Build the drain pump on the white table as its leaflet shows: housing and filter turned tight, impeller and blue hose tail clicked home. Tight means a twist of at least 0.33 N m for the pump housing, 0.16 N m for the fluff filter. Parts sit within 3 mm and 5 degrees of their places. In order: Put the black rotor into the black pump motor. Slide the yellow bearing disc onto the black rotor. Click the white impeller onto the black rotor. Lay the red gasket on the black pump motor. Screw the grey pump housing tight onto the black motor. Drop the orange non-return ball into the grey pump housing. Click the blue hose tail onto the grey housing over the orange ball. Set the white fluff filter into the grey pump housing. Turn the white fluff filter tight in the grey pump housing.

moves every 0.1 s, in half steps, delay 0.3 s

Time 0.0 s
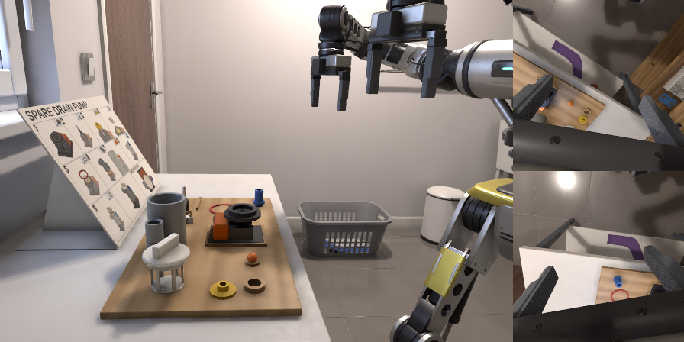C515 R547521490500600500542500409110e586476550 L558508402500600500542500409110e604469348

hold
B503500496
B511500485
B522499470
B532499457
R499502502 L496502501 B540498446
B546497437
L499500502 B550497431
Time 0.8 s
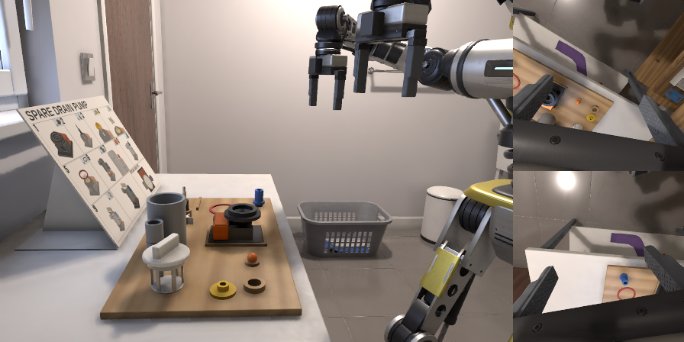C515 R545521495500600500536500407110e587476551 L550508405500600500536500407110e595469349

B552497428
B551497429
B548497433
B543497441
B536498451
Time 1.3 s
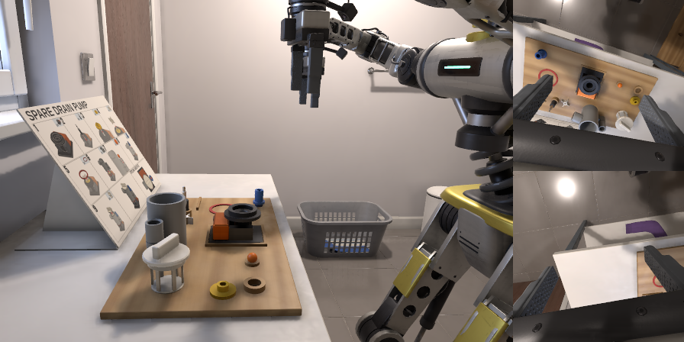C515 R536521512500600500511500401110e592477556 L519508424500600500511500401110e550469357

B527499463
B517499476
R502498499 B507500490
R499500498 L501500498
hold
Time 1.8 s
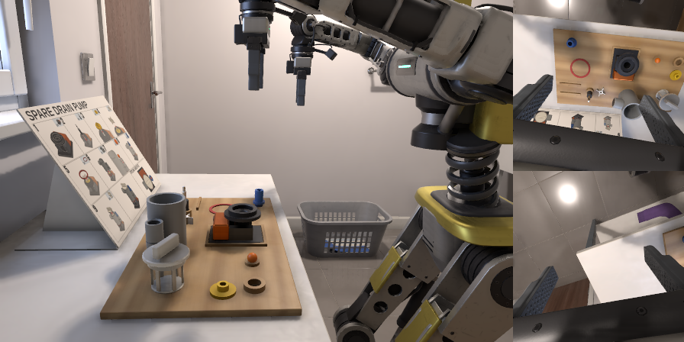C515 R533521526500600500492500400110e596477559 L499508444500600500492500400110e514469374

hold
hold
L477518500500498500500
L452538500500496500500
L430556502500494500500
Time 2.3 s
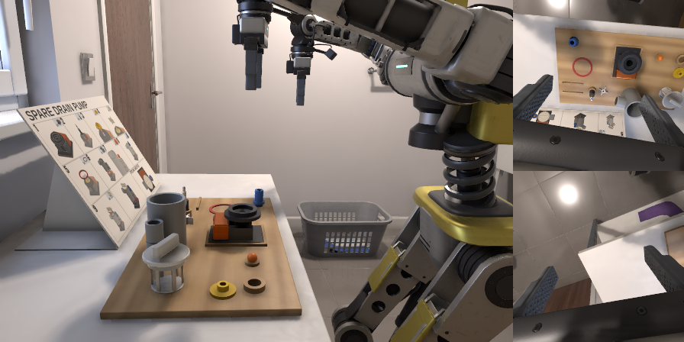C515 R533521527500600500491500400110e597476559 L499508444500600500491500400110e512470375

L418566503500494500460
L415574502500492500460
L415578500501492502460
L419584501501492502460
L428590503501492502469e496546537
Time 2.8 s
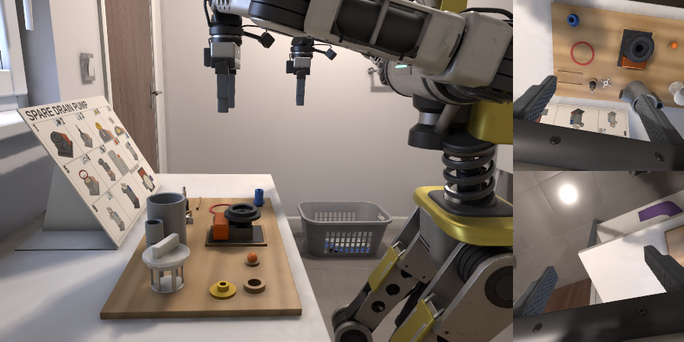C515 R533521527500600500491500400110e597476559 L482521445501600500496500400086e509477378

L440596503501492502500e499546538
L452598502501492502500e502546535
L471586500
L486566502501496502500
L496536501
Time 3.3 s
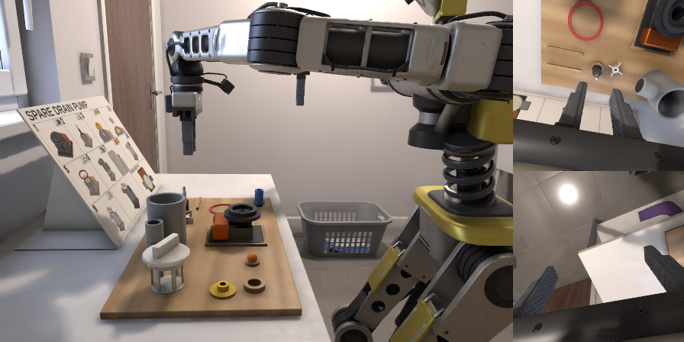C515 R533521527500600500491500400110e597476559 L463546445501600500504500400030e508489388

hold
L500500500500500500500
hold
L500500500
L500502500
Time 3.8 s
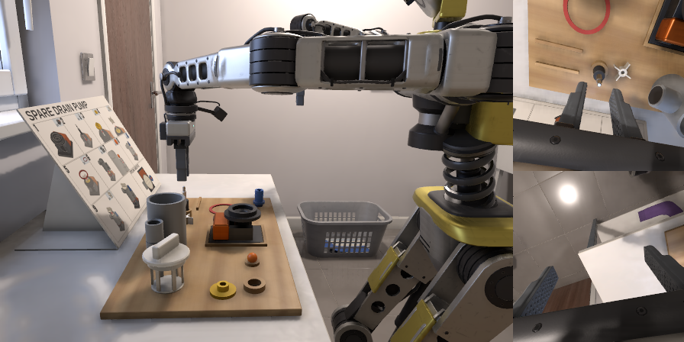C515 R533521527500600500491500400110e597476559 L460558445500600500506500400030e508497391

L500514500
L502528499
L502538499
L499538498
L500528500
L500516500
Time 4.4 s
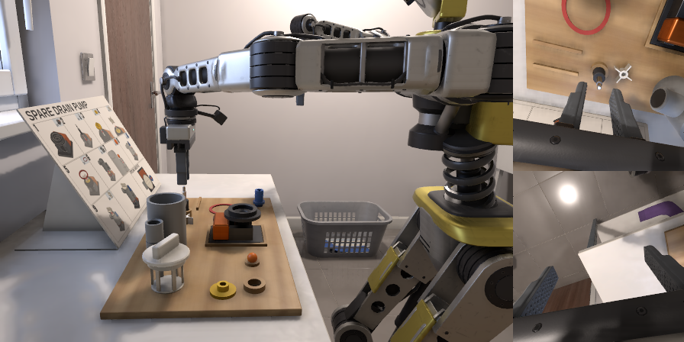C515 R533521527500600500491500400110e597476559 L460561445500600500506500400030e508499392

L500506500
hold
L500500500500500500470
hold
hold
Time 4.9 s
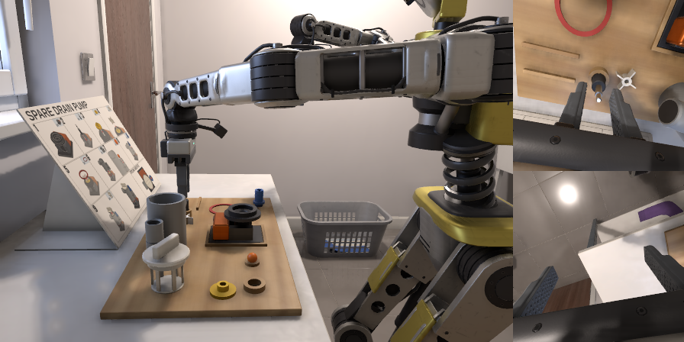C515 R533521527500600500491500400110e597476559 L460567445500600500506500400030e509502392

hold
hold
hold
L502474499
L505444496
L516422489
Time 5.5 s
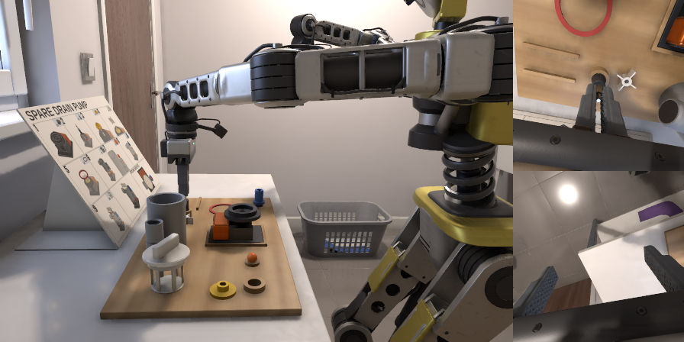C515 R533521527500600500491500400110e597476559 L460567445500600500506500400008e509502392

L531416478e492450446
L551428462e495450420
L568448449
L580474439
L585494435
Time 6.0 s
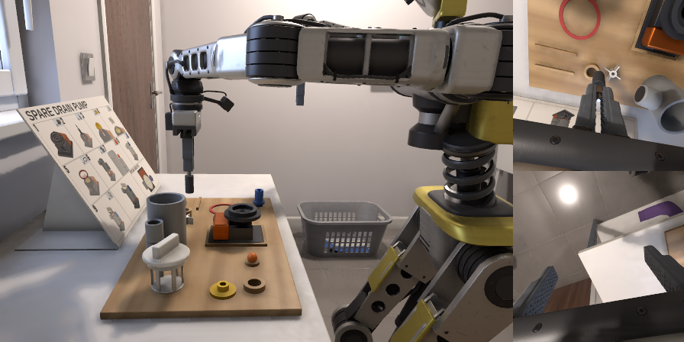C515 R533521527500600500491500400110e597476559 L465550441499600500506500400008e507494384

L582508438
L575516444e520500425
L558522458
L540524472
L519516488
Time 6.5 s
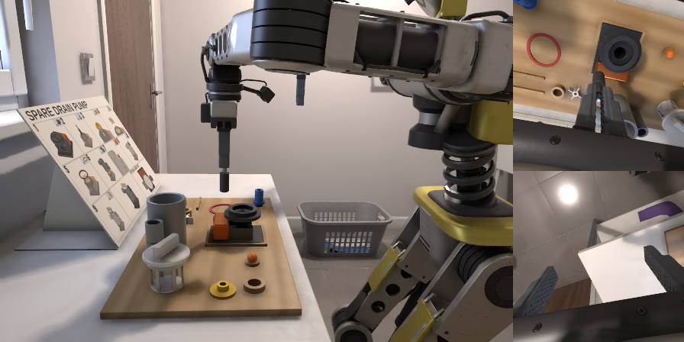C515 R533521527500600500491500400110e597476559 L487546425499600500506500400008e510489358

L505506496
hold
hold
L502506499
L502514499
L502524499
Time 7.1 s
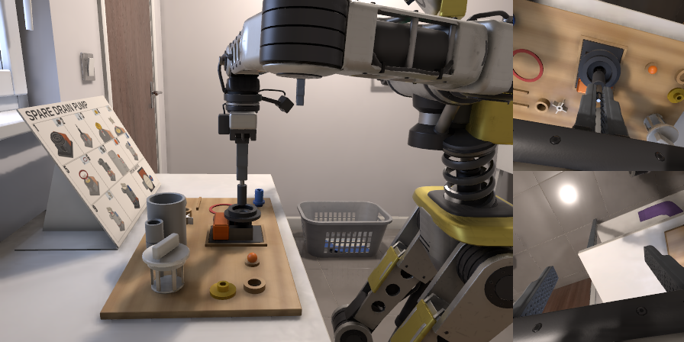C515 R533521527500600500491500400110e597476559 L494550419500600500506500400008e512490350

L502536499
L500546500
L500550500
L500542500
L500532500
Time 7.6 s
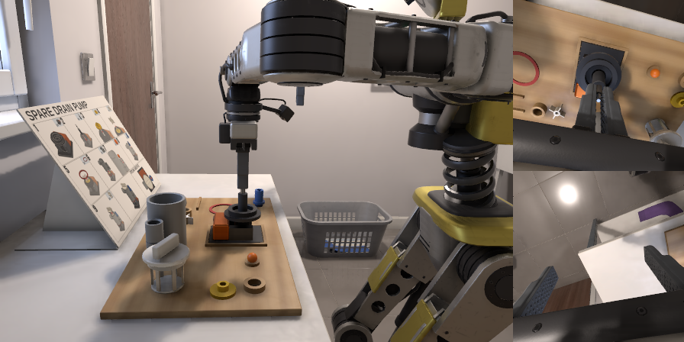C515 R533521527500600500491500400110e597476559 L495555419500600500506500400008e512493350

L500518500
L500508500500500500510
L500502500500500500506
hold
hold
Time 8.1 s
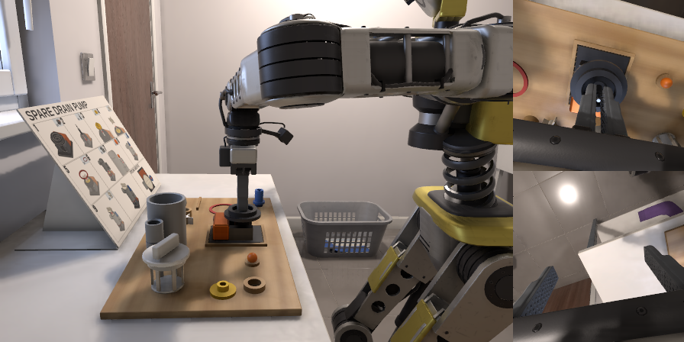C515 R533521527500600500491500400110e597476559 L495566419500600500506500400008e512499350

hold
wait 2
L499472498
L498446492e503468489
Re500500500 L495452462e515468464
L493476427500500500522
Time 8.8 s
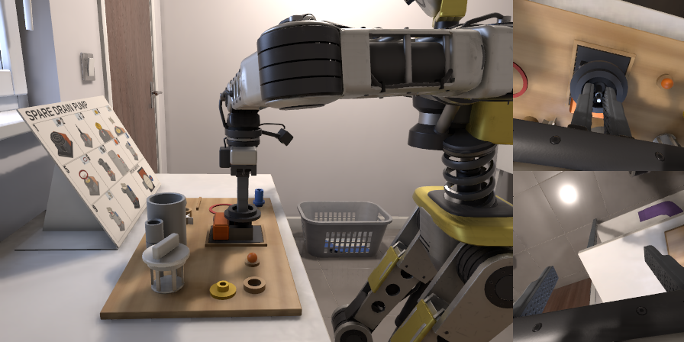C515 R533521527500600500491500400110e597476559 L495565419500600500506500400014e512499350

L490504403
L490522395
L489534393
L490534395
L490534397e553506445
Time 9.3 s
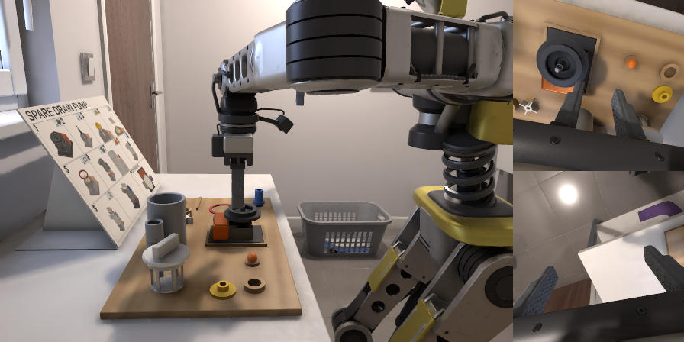C515 R533521527500600500491500400110e597476559 L493558402500600500506500400036e518494338

L490534403e549502454
L491536426
L494540452
L498526478
hold
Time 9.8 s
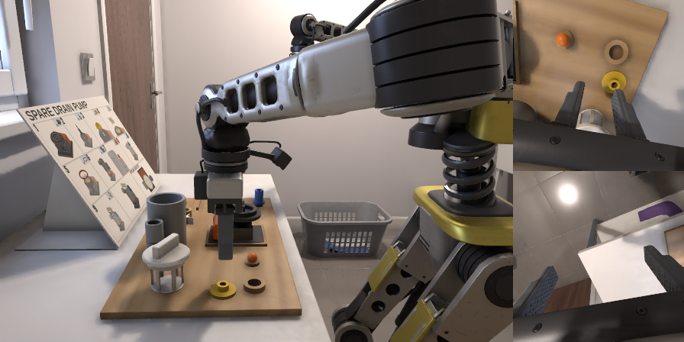C515 R533521527500600500491500400110e597476559 L490568374500600500506500400036e533497320

hold
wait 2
L500508500
L500518500
L502524499
L500522500
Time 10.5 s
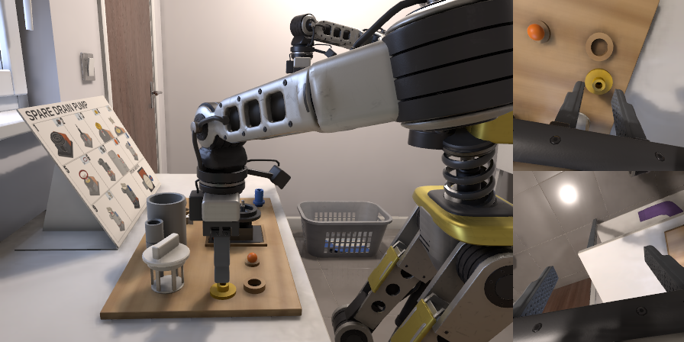C515 R533521527500600500491500400110e597476559 L489572370500600500506500400036e536499318

L500516500
L500508500
L500504500
hold
hold
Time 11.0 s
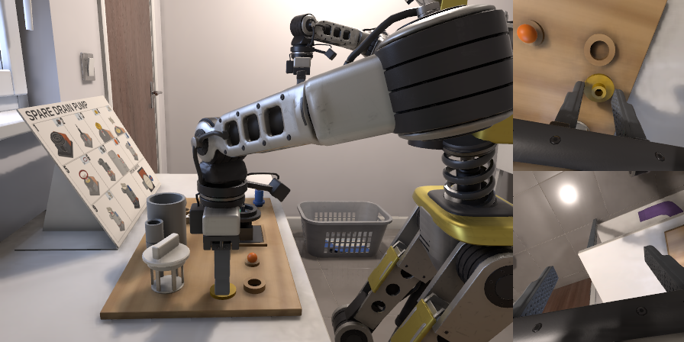C515 R533521527500600500491500400110e597476559 L489578370500600500506500400036e535501319

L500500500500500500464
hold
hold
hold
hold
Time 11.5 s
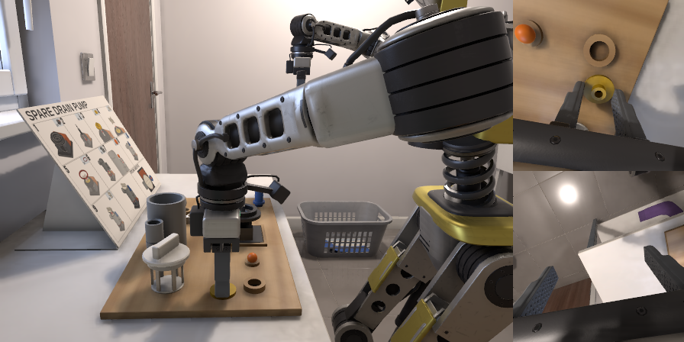C515 R533521527500600500491500400110e597476559 L489578370500600500506500400021e535501319

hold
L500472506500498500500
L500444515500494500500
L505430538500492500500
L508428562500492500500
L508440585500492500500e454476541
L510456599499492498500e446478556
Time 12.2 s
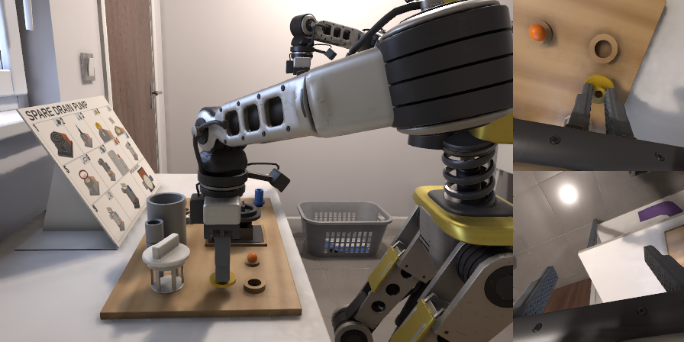C515 R533521527500600500491500400110e596476559 L489572371500600500508500400017e535499319

L511470607499492498500e440486566
L511478609500490500500e443490575
L510484605500490500500
L510490597500492500500
L508500577502494501500
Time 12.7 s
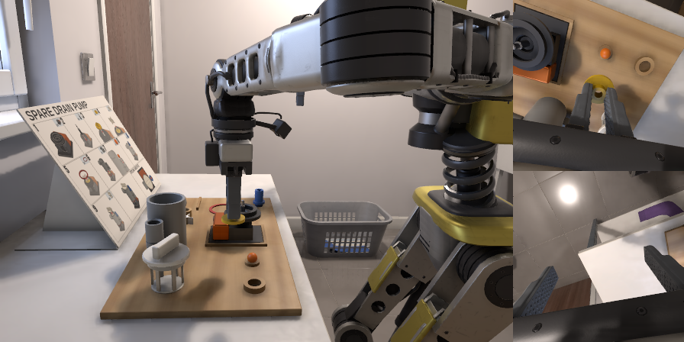C515 R533521527500600500491500400110e596476559 L492557395500600499516499401017e523494331

L507512552502496501500
L502510527
hold
L500500500
hold
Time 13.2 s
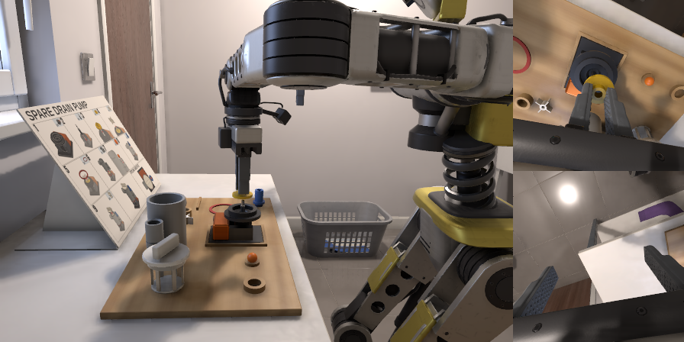C515 R533521527500600500491500400110e597476559 L495556418500600500523500403017e512494349

hold
L502506499
L501512498
L499522498
L500530500
L500530500
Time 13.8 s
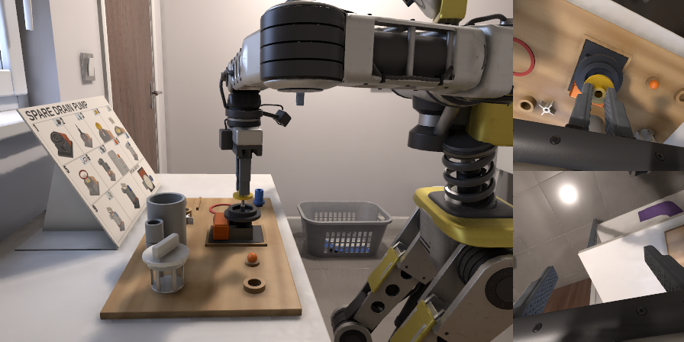C515 R533521527500600500491500400110e597476559 L495557419500600500523500403017e512494350

L500526500
L500516500
L500506500500500500510
L500502500500500500508
hold
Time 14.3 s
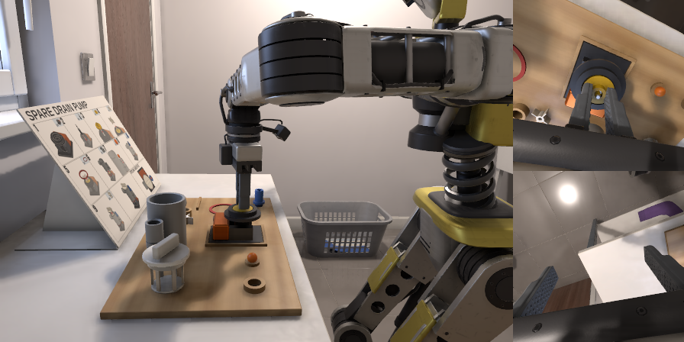C515 R533521527500600500491500400110e597476559 L495565419500600500523500403017e512498350

hold
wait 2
L495472504500482500500e499480502
L485448506500464500500e496470507
L458454521500452500500e491476526
L432478532499444498525
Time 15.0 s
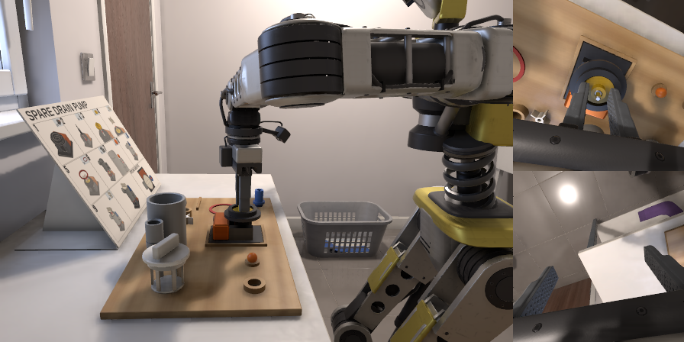C515 R533521527500600500491500400110e597476559 L495565419500600500523500403025e512498350

L418508539500440500500
L416534539500438500500
L420550538501438502500
L425554537501440502500
L441552528501450502500
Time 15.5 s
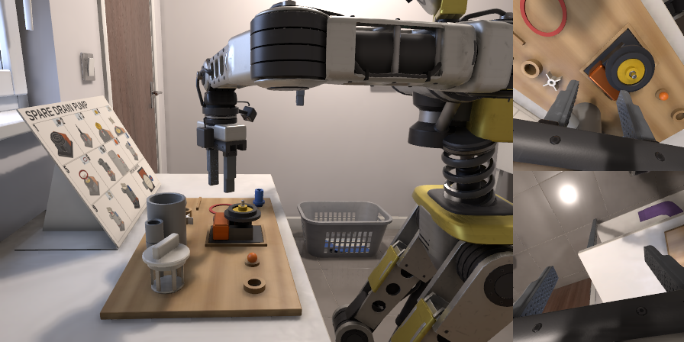C515 R533521527500600500491500400110e596476560 L481557426500600500564500424050e509495360

L459546518501462502500
L478528509501480502500
L493510504501494502500
hold
hold
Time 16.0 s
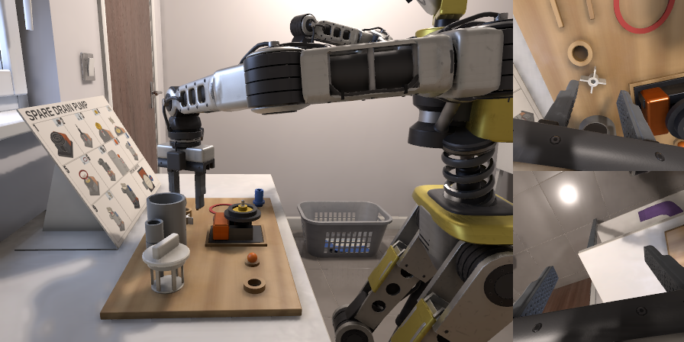C515 R533521527500600500491500400110e596476560 L464571434501600500593499465050e507504378

L499512498
L499524498
L500532500
L500532500e500510506
L502522499
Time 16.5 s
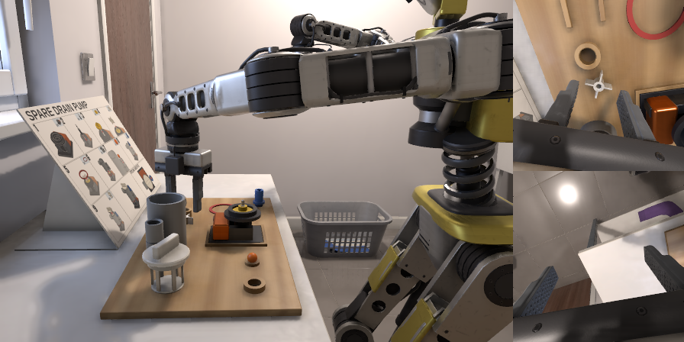C515 R533521527500600500491500400110e596476560 L463573434500600500594500467050e508505379

L500510500
hold
hold
hold
L500500500500500500460
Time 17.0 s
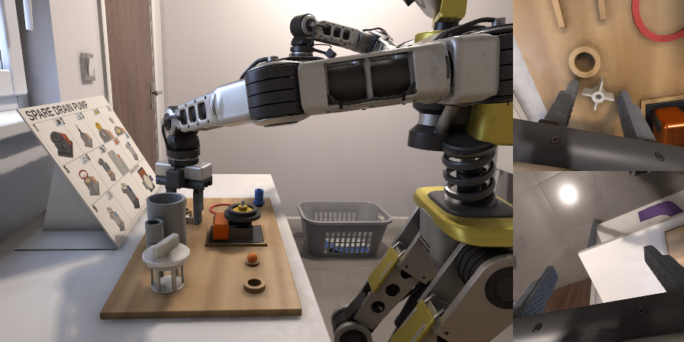C515 R533521527500600500491500400110e597476559 L463579434500600500594500467050e508508380

L500500500500500500460
L500500500500500500463
hold
hold
hold
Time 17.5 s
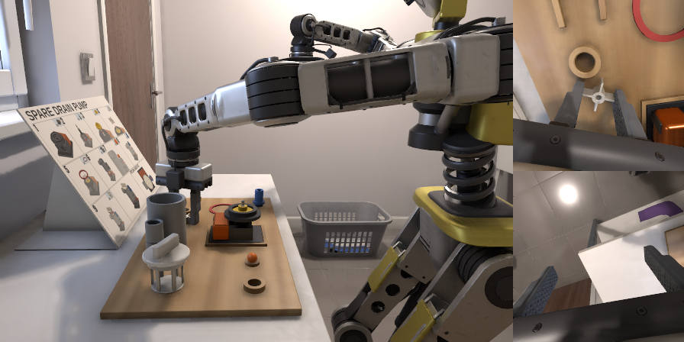C515 R533521527500600500491500400110e597476559 L463580434500600500594500467037e508508380

L507474496500506500500
L518448491500510500500
L540434480500514500500
L562432471499518498500
L575434465499520498500e506456427
L584440461499520498500e511460426
L586452460499518498500e517468430
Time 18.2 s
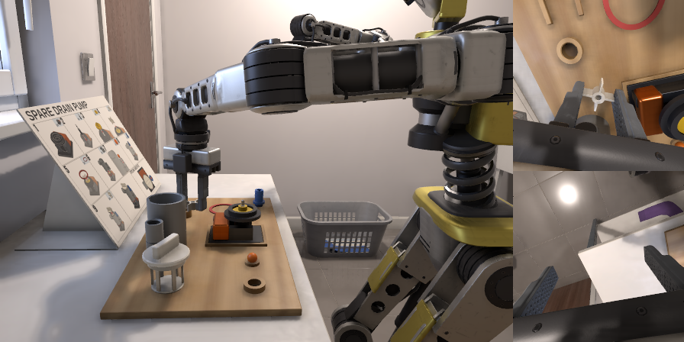C515 R533521527500600500491500400110e597476559 L469568431499600500591501459037e507502373

L582468461499516498500
L562494471499514498500
L539516482499510498500
L519518492499506498500
hold
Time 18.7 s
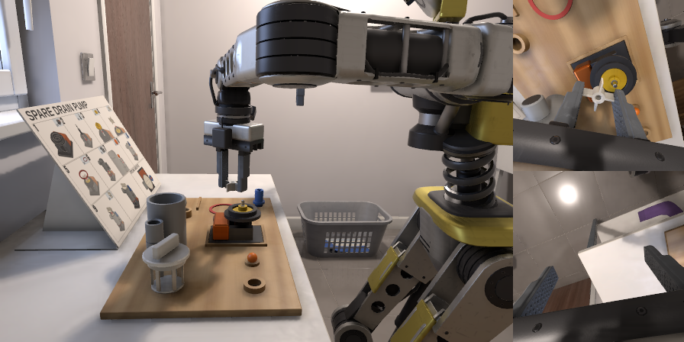C515 R533521527500600500491500400110e597476559 L491556421499600501583501444037e511493353

hold
hold
L500504500
L499508498
L499516498
L498520501
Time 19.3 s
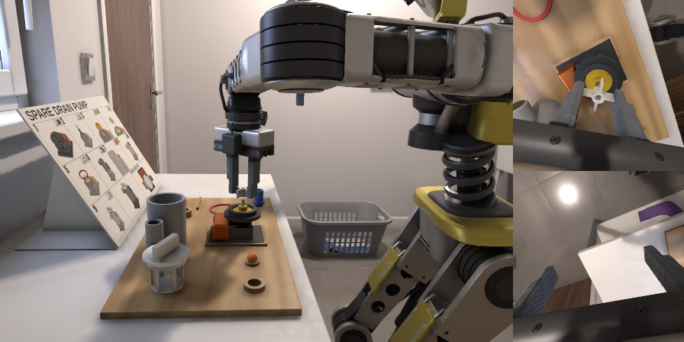C515 R533521527500600500491500400110e597476559 L495558419500600500580500441037e512494350

L500518500
L500516500
L500514500
L500516500
L499522498
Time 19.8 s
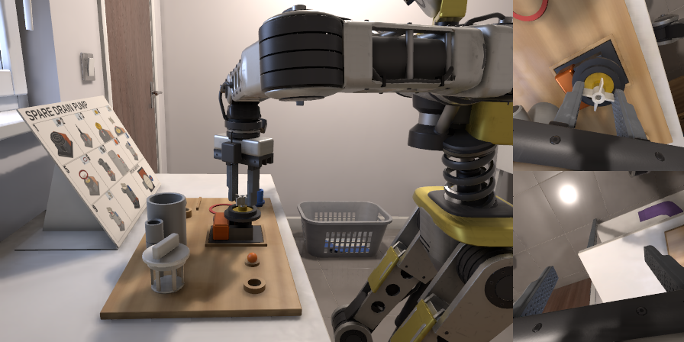C515 R533521527500600500491500400110e597476559 L495563419500600500580500441037e512496350

L499526498
hold
hold
L499516498
L499508498
L499500498
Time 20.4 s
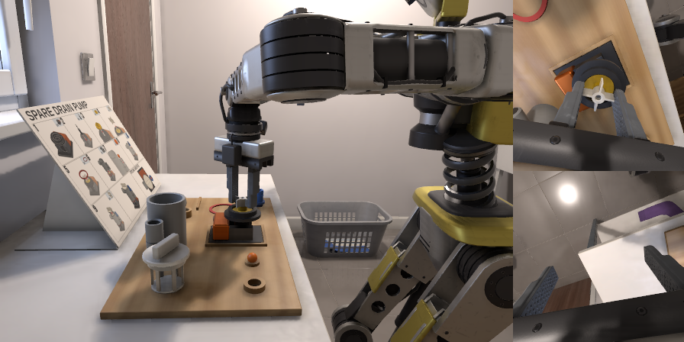C515 R533521527500600500491500400110e597476559 L495563419500600500580501440037e512497350

L499494498
hold
hold
hold
L500502500
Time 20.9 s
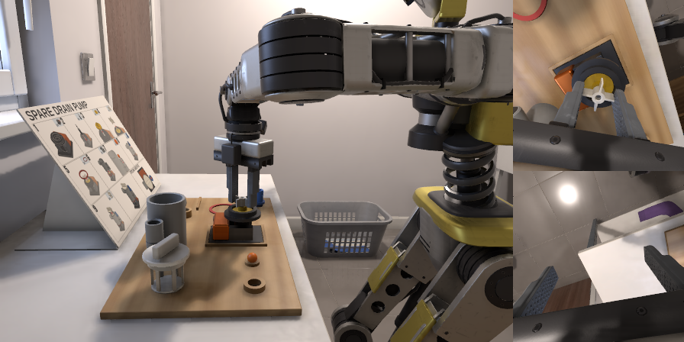C515 R533521527500600500491500400110e597476559 L495563419500600500580500441037e512497350

L500504500500500500510
L500504500
hold
hold
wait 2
L497468505
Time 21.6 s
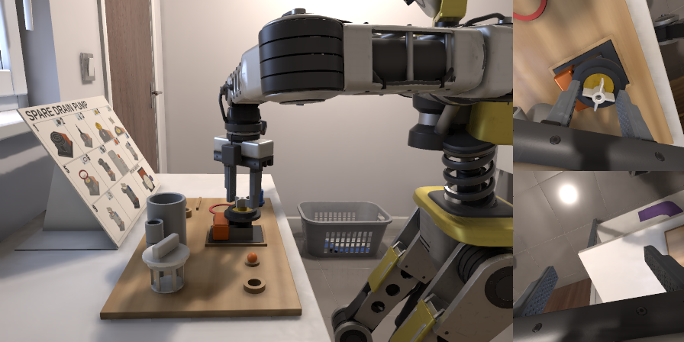C515 R533521527500600500491500400110e597476559 L495563419500600500580500441047e512497350

L494442516e494468516
L483450549e484468551
L472480581498500501537
L466520598
L466552598
L469572593
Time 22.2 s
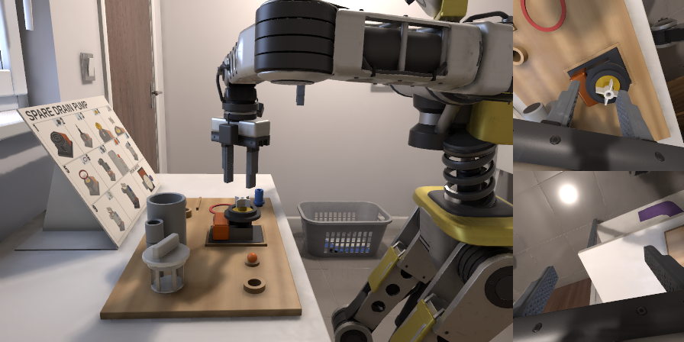C515 R533521527500600500491500400110e597476559 L492554427500600500580500441052e510492355

L469576586
L476570568
L484556544
L492534523502500501500
hold
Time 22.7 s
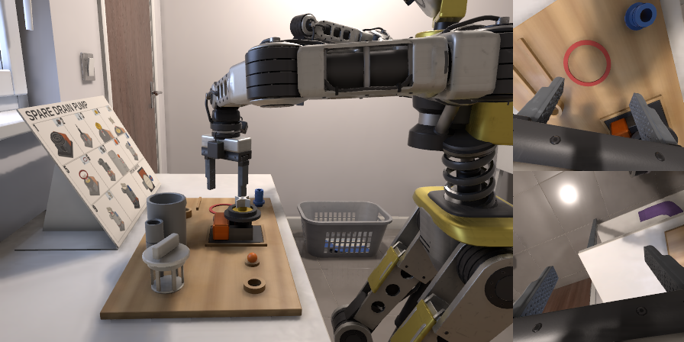C515 R533521527500600500491500400110e597476559 L483569452500600499580499441084e507501383

hold
hold
L500508500
L500516500e501502504
L499522498
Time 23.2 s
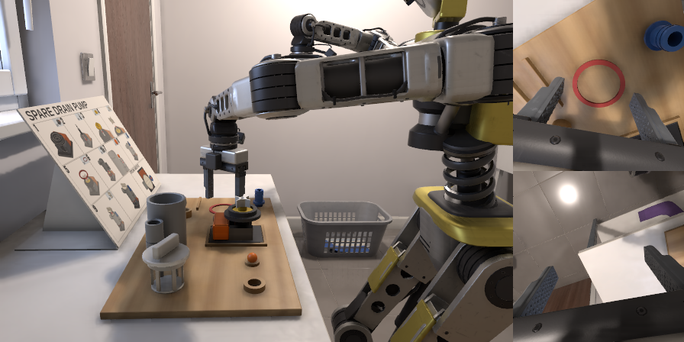C515 R533521527500600500491500400110e597476559 L482575456500600500580500441084e509506391

L499522498
L500516500
L500508500
hold
hold
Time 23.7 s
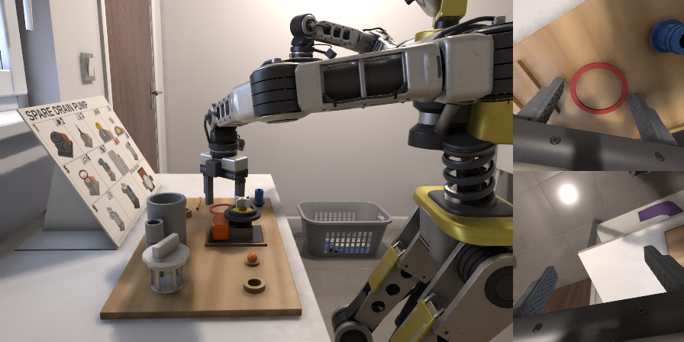C515 R533521527500600500491500400110e597476559 L482580456500600500580500441084e509508391

L500500500500500500473
hold
hold
L500502500
hold
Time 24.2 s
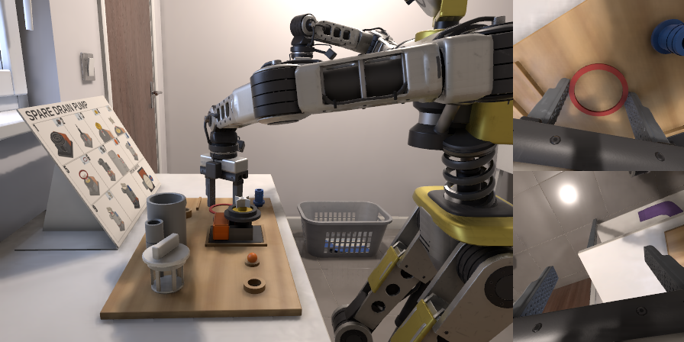C515 R533521527500600500491500400110e597476559 L482580456500600500580500441071e510508392

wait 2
L501470496
L503436489
L510414470
L520412446e487444435
L526428419
L535450400
